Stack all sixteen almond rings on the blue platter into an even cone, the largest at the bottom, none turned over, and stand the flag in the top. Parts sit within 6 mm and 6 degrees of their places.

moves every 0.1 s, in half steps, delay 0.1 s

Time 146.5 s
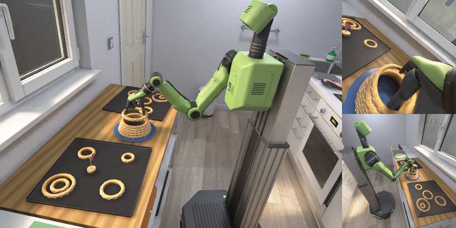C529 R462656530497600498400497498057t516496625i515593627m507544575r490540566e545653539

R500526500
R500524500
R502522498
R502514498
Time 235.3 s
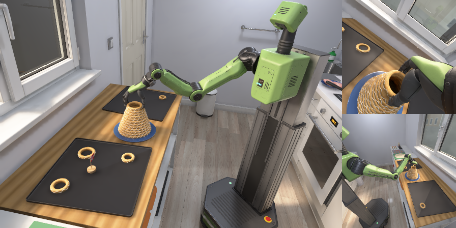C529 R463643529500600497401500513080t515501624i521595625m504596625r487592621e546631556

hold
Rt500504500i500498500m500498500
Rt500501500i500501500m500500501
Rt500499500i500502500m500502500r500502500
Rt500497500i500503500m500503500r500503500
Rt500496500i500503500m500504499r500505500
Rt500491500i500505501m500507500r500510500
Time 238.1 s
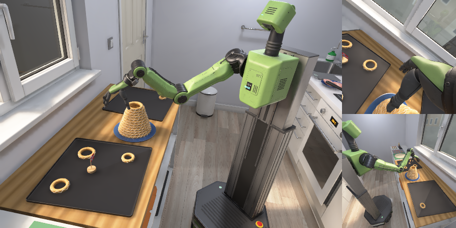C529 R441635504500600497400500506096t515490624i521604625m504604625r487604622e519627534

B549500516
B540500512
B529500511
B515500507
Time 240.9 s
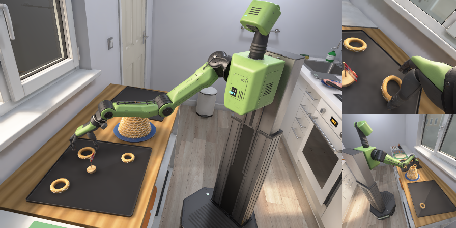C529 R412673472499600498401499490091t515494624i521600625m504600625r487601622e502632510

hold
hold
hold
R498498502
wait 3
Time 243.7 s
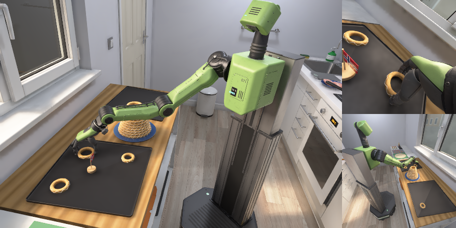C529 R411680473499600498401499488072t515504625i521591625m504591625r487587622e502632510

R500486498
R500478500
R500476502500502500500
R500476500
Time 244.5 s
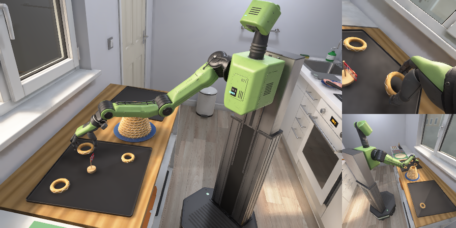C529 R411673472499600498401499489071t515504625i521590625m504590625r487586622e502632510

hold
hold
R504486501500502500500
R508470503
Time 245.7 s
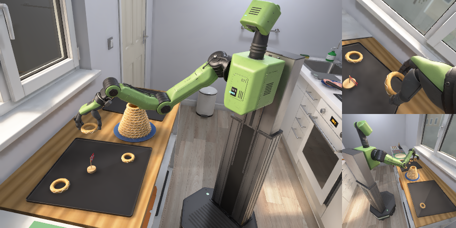C529 R418645476499600499400499495071t515504625i521590625m504590625r487586622e500630513

R511448506t500509501i501493501
R507462505500502498500
R504480503
hold
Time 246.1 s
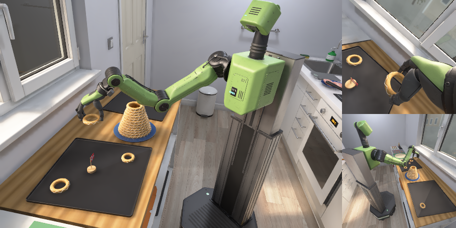C529 R421635477499600500400499496071t515504625i522590626m504590625r487586622e498627512

hold
hold
hold
B492500497
B479500493
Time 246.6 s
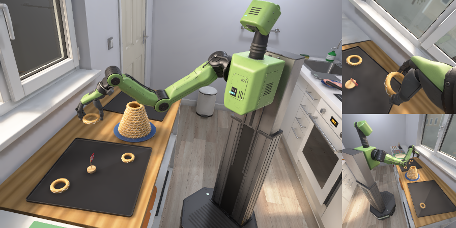C529 R421634477500600500400500496071t515504625i522590626m504590625r487586622e497626512

B466500487
B455501483
B446501479
B441501479
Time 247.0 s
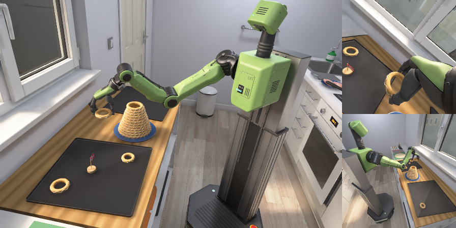C529 R433635495500600500400500500071t515504625i522590626m504590625r487586622e509626524

R502498500 B440501480
B443501480
B451501482
R498502498 B461501486
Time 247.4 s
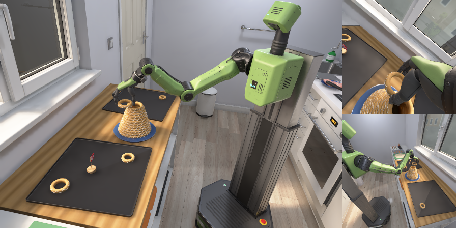C529 R454634520499600500400499506071t515504625i522590626m504590625r487586622e531626545

B472501491
R497504495 B487500497
hold
hold
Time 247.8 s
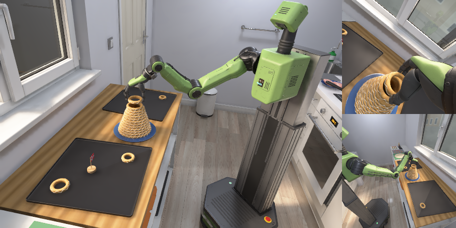C529 R463634530499600499400499509071t515504625i522590626m504590625r487586622e543627555

hold
Rt501508500i499493500
hold
hold
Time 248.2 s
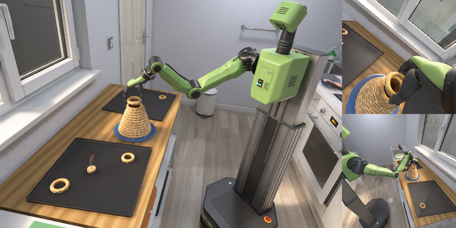C529 R462634529500600500400500508071t515504625i522590626m504590625r487586622e543627554

hold
hold
hold
R504512501
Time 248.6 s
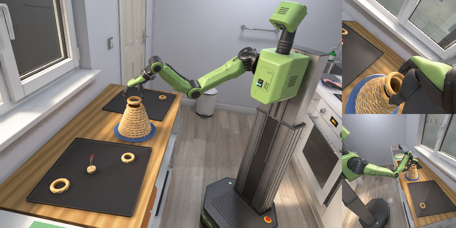C529 R462634529500600500400500508071t515504625i521590626m504590625r487586622e543627554

R504524499
R502526498
R502520500
R502512500
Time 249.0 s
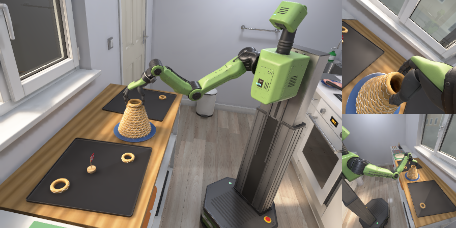C529 R463639529500600500400500508071t515504625i521590626m504590625r487586622e544629555

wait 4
Rt501504500i500497500m500499500
Rt500501500i500500501m500500501
Rt500498500i500502500m500502500r500502500
Rt500497500i500503500m500503500r500503500
Rt500496500i500503499m500504499r500505500
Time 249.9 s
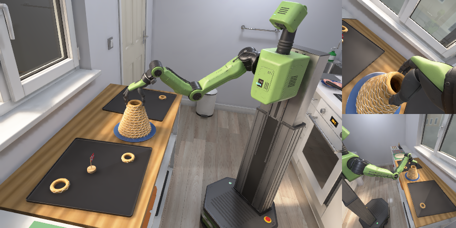C529 R463640529499600500400499508074t516502625i521591626m504591626r487586622e545630555

Rt500493500i500507500m500508500r500511500
Rt500495500r500512500
Rt500496500
hold
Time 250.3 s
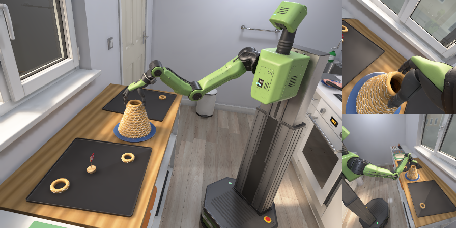C529 R463640529500600500400500508088t515495625i521598626m504598626r487596622e545630555

hold
R500490500
R500474500
R500462500
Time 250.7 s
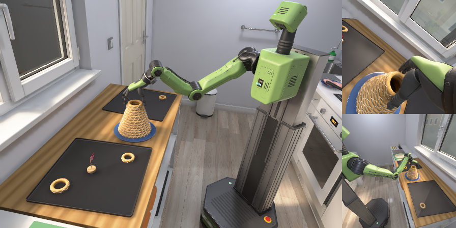C529 R463639529500600500400500508090t515494625i521599626m504600626r487600622e544629555

R500458500
R500468500
hold
R500498500
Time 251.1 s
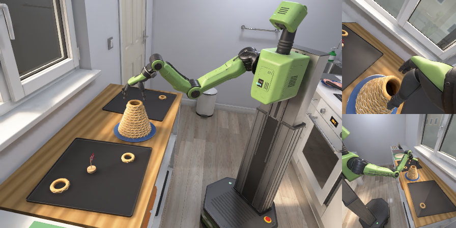C529 R463631529499600500400499508090t515494625i521599626m504600626r487600622e542625554

hold
hold
B503500503
B511500510
B523500520
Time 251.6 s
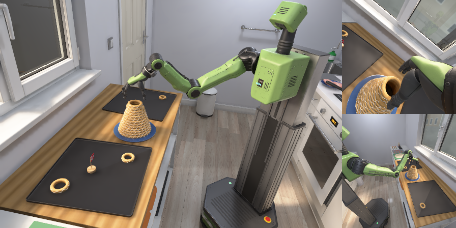C529 R463631529499600500400500508090t515494625i521599626m504600626r487600622e541625553

R495504493 B535501531
B545502541
B553502547
R501500496 B560503550
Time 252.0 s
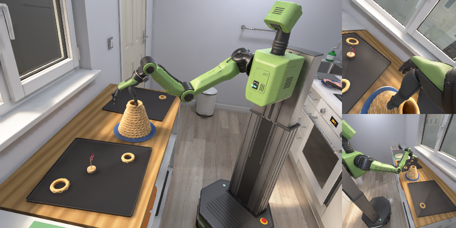C529 R452631505500600499400500499090t515494625i521599626m504600626r487600622e528625536

B563503554
R501500496500498500500 B564503555
B562503553
B557503550
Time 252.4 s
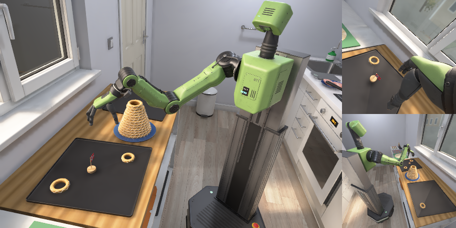C529 R436631457500600499402500483090t515494625i521599626m504600626r487600622e506625501

R504498503 B551503544
B543502536
B533501527
R501496504 B522501518
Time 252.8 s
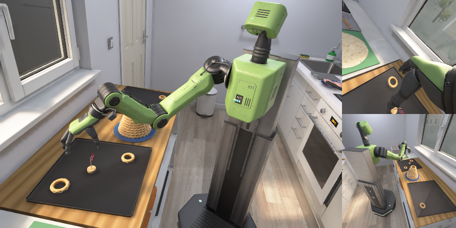C529 R430631415500600500405500469090t515494625i521599626m504600626r487600622e493625469

R501496508 B510501508
hold
R503496506498500500500
hold
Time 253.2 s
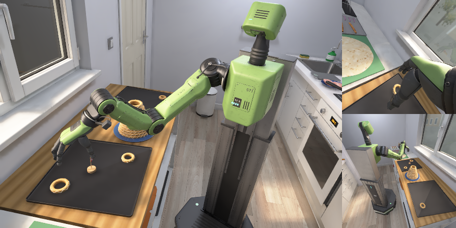C529 R428631406500600500406500466090t515494625i521599626m504600626r487600622e490625461

R501502496500500500500
hold
hold
hold
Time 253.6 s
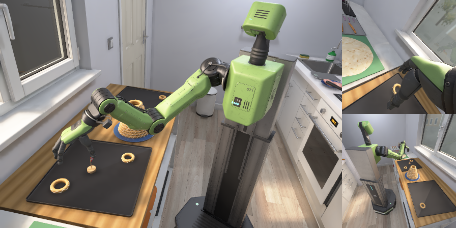C529 R428631406500600500406499466090t515494625i521599626m504600626r487600622e490625461

hold
hold
R489516505500504500500t500501500i500498500m500498500r500498500 B500500500
R478534511500508500500t500504501m500499500r500496500
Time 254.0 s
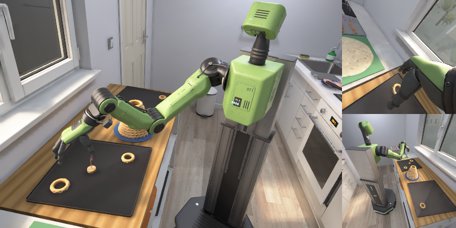C529 R429631406500600500406499466090t515494625i521599626m504600626r487600622e490625461

R465552517500510500500t500518502i499491501m500495500
R457564522500512500500t500503500i499500500m500500499
R450574525498514500500t500515501i499492501m500495500
R446580527498514502500t500492498i500502499m500499500
